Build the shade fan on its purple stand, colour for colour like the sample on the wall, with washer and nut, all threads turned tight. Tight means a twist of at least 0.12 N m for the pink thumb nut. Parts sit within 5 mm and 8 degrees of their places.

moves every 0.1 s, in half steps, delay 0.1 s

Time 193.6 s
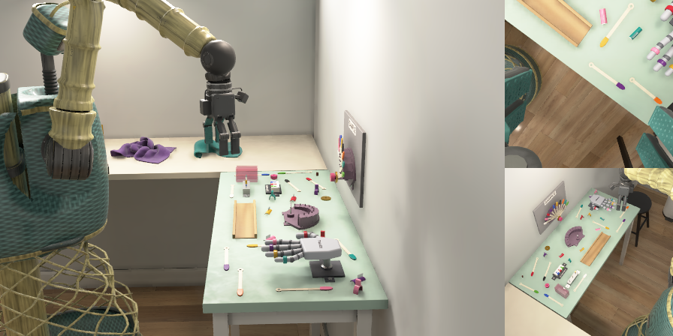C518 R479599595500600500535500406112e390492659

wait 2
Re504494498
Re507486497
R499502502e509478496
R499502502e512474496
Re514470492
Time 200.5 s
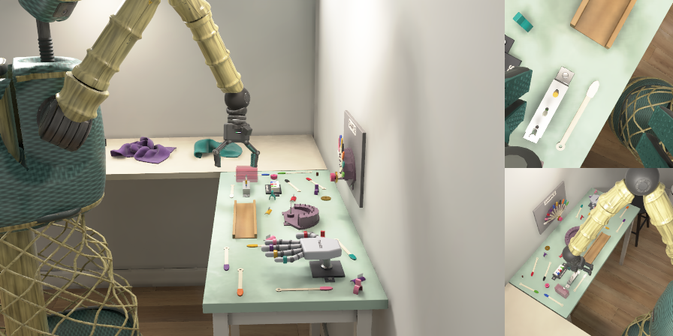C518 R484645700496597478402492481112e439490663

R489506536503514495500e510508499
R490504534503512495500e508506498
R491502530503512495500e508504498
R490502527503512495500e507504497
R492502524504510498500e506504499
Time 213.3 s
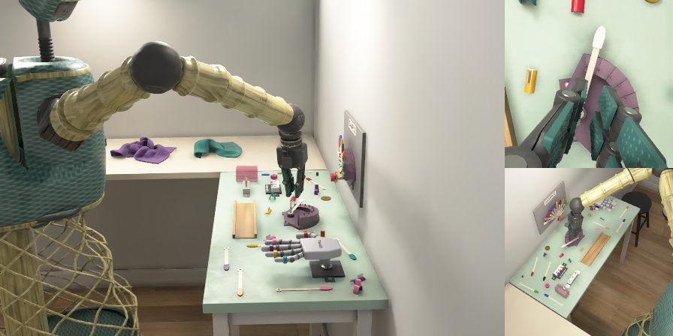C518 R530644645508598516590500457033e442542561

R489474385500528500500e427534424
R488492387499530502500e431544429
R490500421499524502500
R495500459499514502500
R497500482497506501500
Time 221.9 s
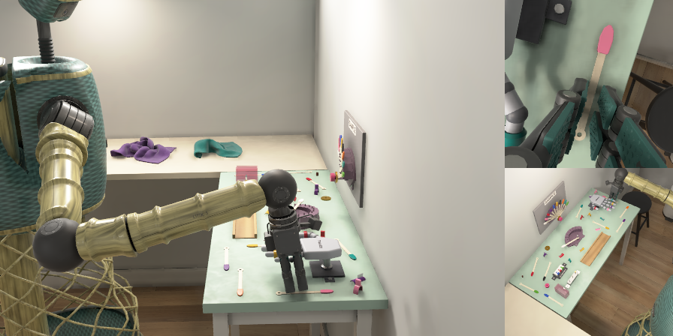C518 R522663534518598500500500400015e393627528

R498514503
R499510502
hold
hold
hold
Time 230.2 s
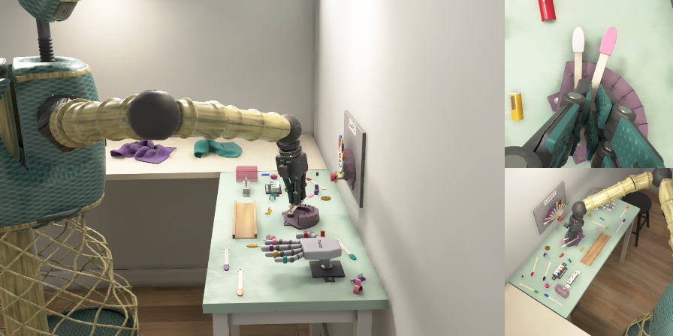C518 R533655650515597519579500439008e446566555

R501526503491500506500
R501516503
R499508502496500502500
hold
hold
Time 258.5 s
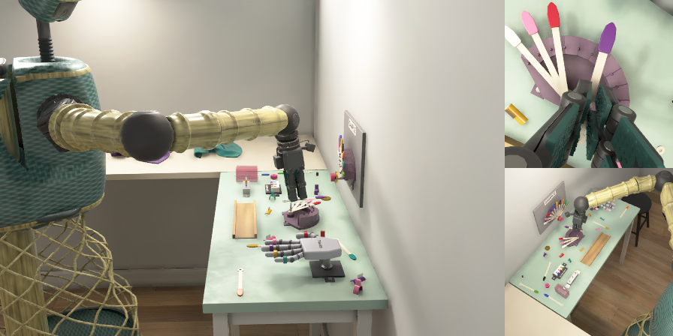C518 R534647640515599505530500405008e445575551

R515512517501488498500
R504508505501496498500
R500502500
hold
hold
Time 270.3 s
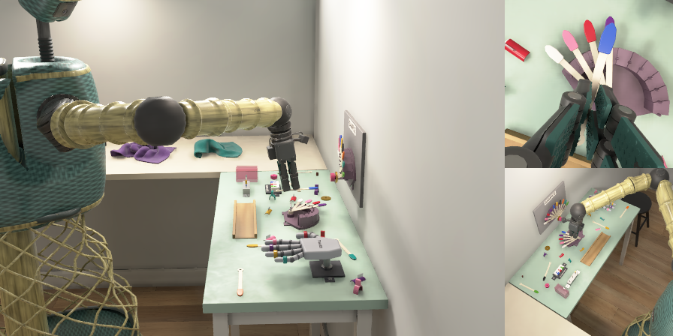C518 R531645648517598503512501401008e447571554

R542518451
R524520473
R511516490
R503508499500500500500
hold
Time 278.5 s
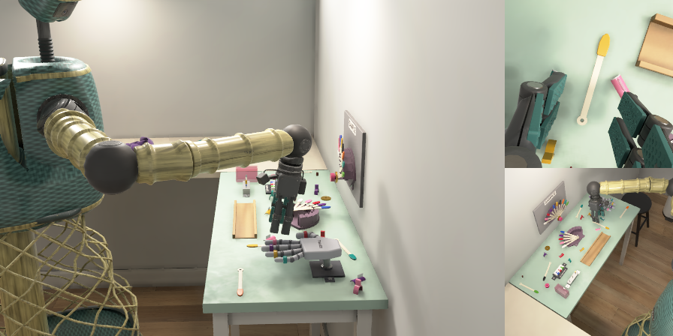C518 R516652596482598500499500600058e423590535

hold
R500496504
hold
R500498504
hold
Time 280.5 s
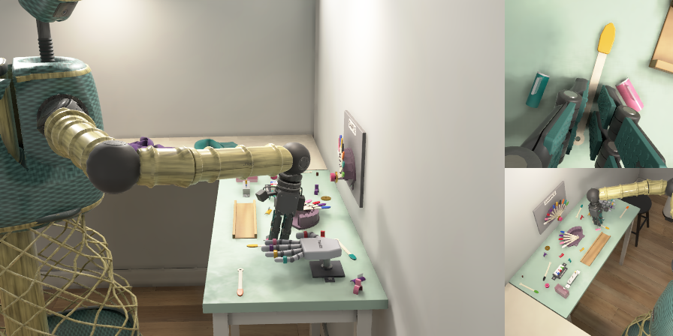C518 R516664597483598500500500600014e424590536

hold
R498504503500498500493
hold
hold
hold
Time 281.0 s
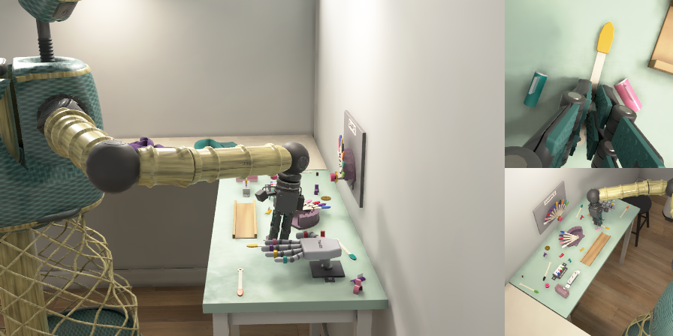C518 R515664598483599500499500600008e424590536

hold
R498502499502500501497
hold
hold
R500486500
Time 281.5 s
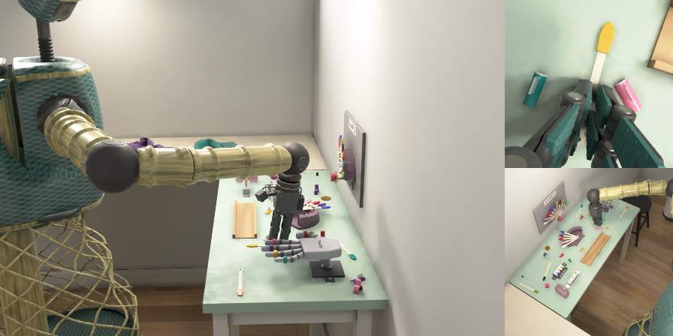C518 R515664598483599500499499600008e423590535

R499466502499502502500
R504432509499514502500
R507412519500530500500
R514426537498560499500
R518460551498586499500e518490509
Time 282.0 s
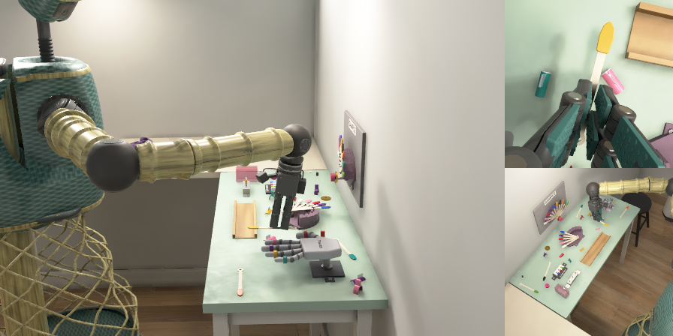C518 R517649601483599504523500597008e424588536

R522482556500600500500
R520496550502602501500
R519496545500600500500
R518500539500598500500
R519500538501596498500
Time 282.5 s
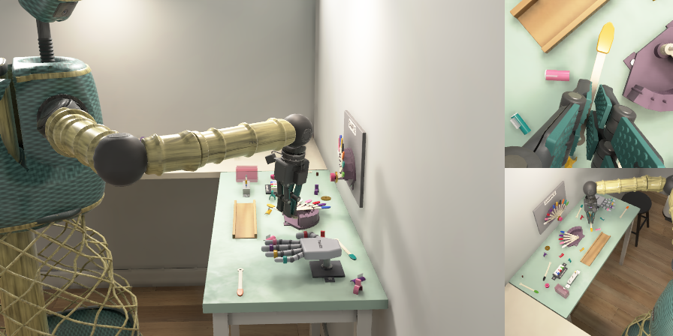C518 R523647613493599515591501541008e428586538

R518500535501596498500
R517500534501592498500
R518502532501590498500
R516502531500590500500
R518500532502590501500
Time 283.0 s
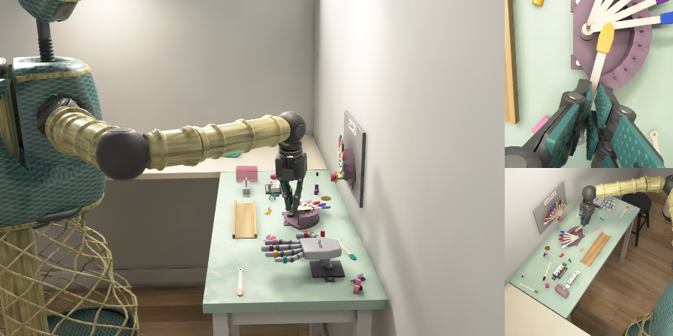C518 R528647623507599515590500457008e430584539

R518498532501588498500e520492513
R515498536501588498500e526486519
R516500538500588500500e535476527
R519498538500584500500
R519498538500580500500
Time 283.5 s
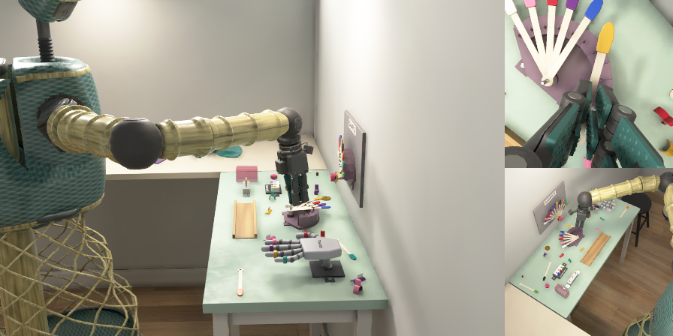C518 R533647632516599505531500405008e438578545

R517500534501570498500
R511504531501556498500
R508508521500536500500
R504508512500518500500
R501506506500508500500
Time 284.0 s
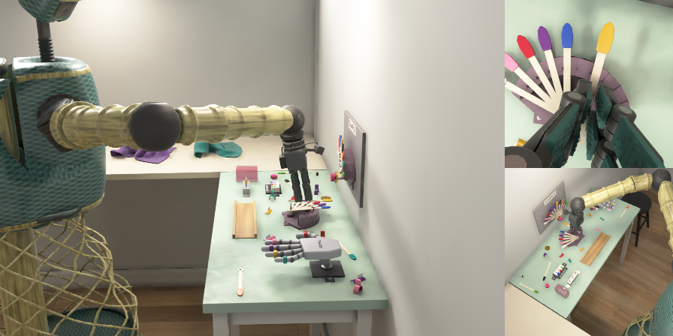C518 R536649638517599498488500401008e445572553

R499502502
hold
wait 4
R498500499
hold
hold
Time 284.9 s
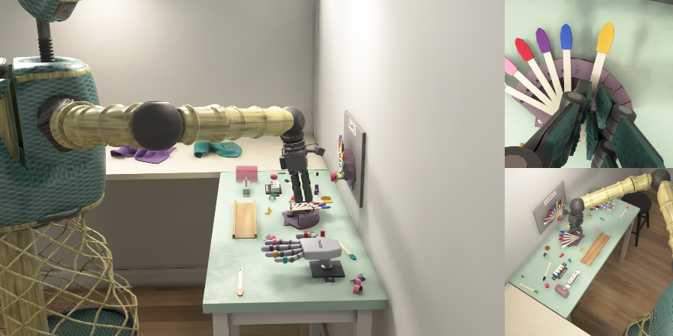C518 R536649638517599498486500401008e446573553

hold
R500502512
R502504520
R502506520
R501506513
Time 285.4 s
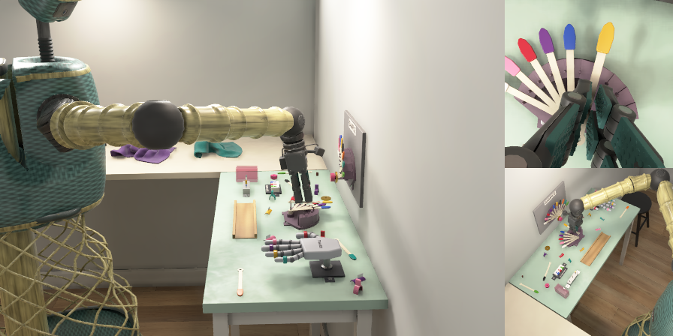C518 R536650641517599498487500401008e448571555

R499504506
R499504502
hold
R500502500
R499502502
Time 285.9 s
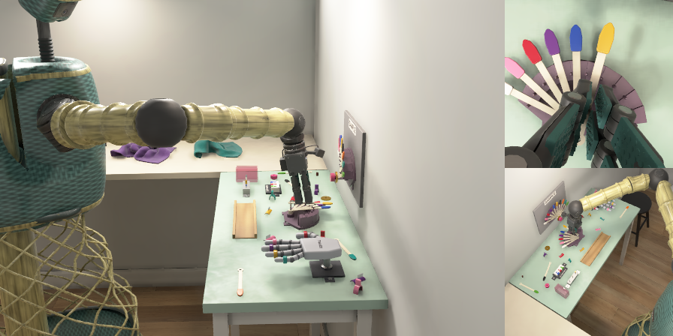C518 R536651642517599498486500401008e448571555

R496502502
R498502503
R501502503
R503502502e501508498
R503500499
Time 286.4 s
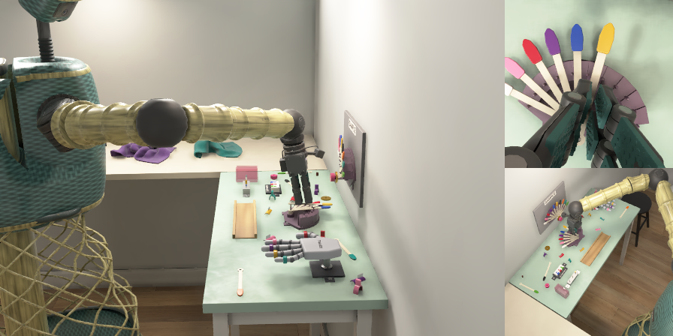C518 R537652642517599498486500401008e448572555

R503500499
hold
hold
R498498499499500494500
R496498500497500489500
R494500501498500485500
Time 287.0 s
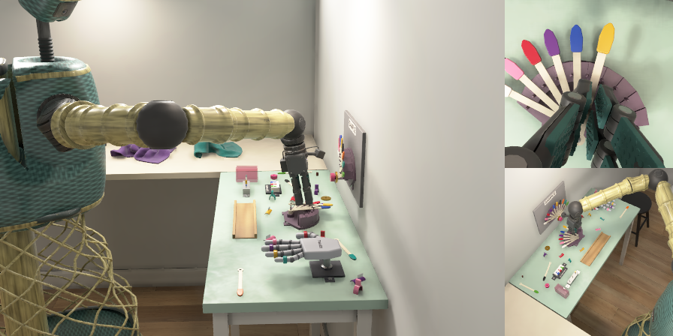C518 R537652642519598497486500401008e448573554

R496502502499500483500
R494502501500500486500
R496500502499500490500
R499500502
R503502499
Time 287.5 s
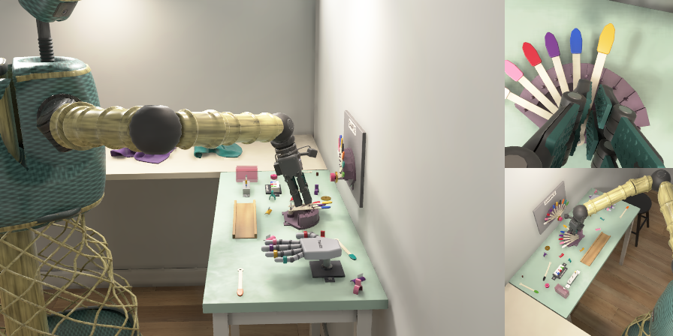C518 R536653642531595496486500401008e445574552

R501502498501500503500
R498502499501500506500
R500504500500500507500
R502506501499500509500
R502512501500500512500
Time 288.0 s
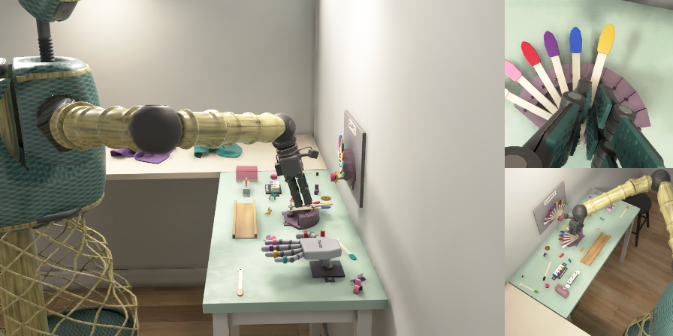C518 R536654642526596497486500401008e446574553

R502518501500500514500
R502516501501500513500
R502510501
hold
hold
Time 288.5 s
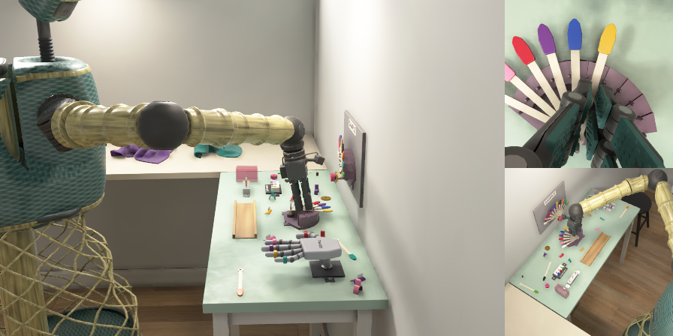C518 R537657642517598498486500401007e449573555

R499502502500500500508
hold
R499500502
hold
R499492502
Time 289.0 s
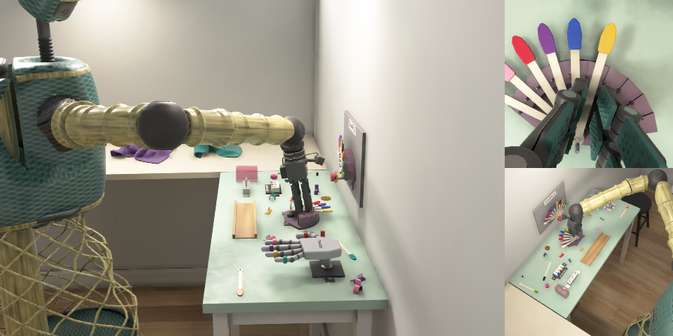C518 R537657642517598498486500401015e449573555

R499478502
R500460519500488500500
R499448551500466500500
R499454584500442500520e528480531
R500476606500418500500e541482547
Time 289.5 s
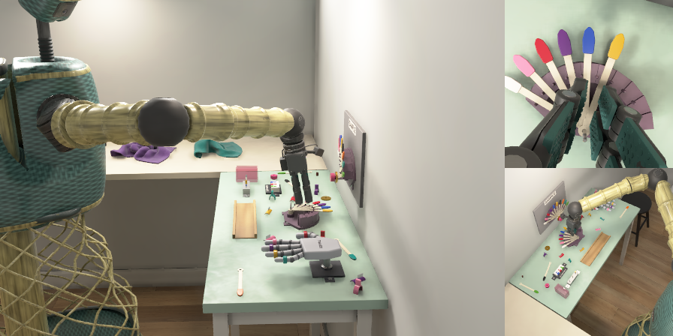C518 R537649649518598501503500400016e452569559

R500496613500404500500e548484556
R500500609500400500500e548486559
R500500606500398500500e547492557
R498498605500398500500e548496563
R498500605500400500500e551502570
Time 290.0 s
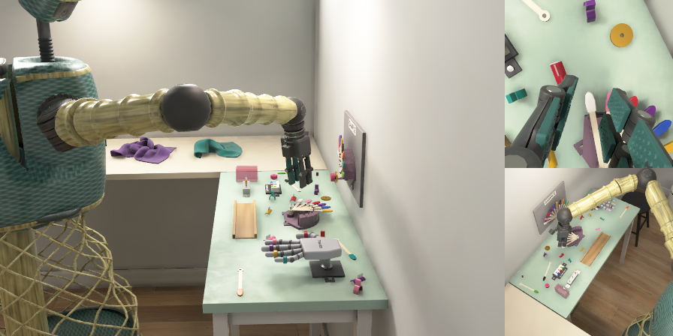C518 R537647677510599513580500440036e465566575

R499500608502400501500e553502578
R499502610502404501500e553504585
R499506608501414498500e551508591
R498516586501434498500
R498524548501466498500
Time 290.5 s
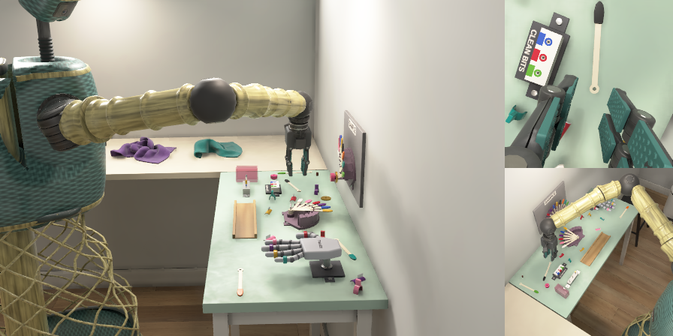C518 R537648706496599516598500522036e478567598

R498520518503488499500
R499510502
R500502500500500500500
hold
hold
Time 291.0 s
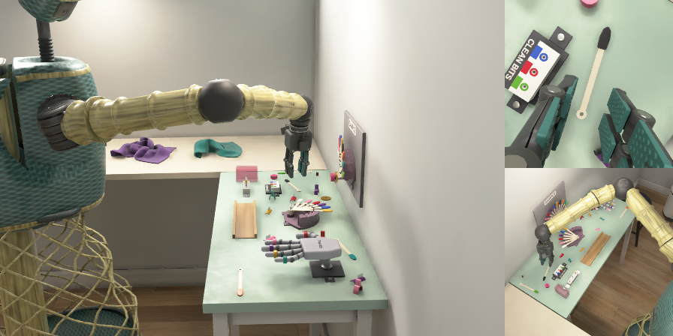C518 R537652710494598517595500532036e480568600

R496510510500500500480
R494522520
R496542518
R497554508e507526507
R498548499
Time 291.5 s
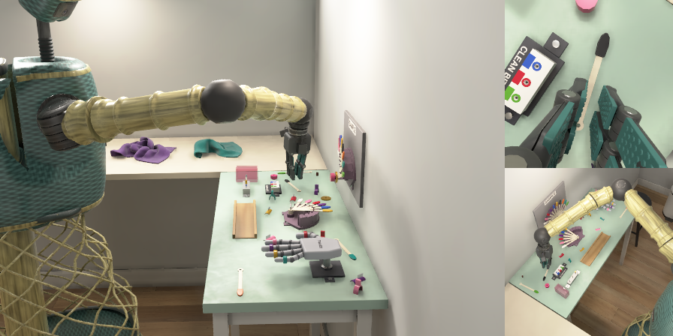C518 R536658713494598516595500532016e482571603

R499532497
R500514500
R499508502
R499506502
hold
